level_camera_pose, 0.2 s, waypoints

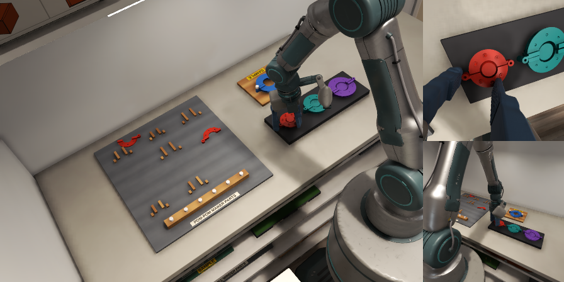R 162 1030 858, 19 98 0, 98 -19 4, 55. Base. Camera 1074, -9 78 61, 99 11 0
R541757465519598500598481504055 B500500500

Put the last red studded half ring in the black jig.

R540758465519598500598481504051
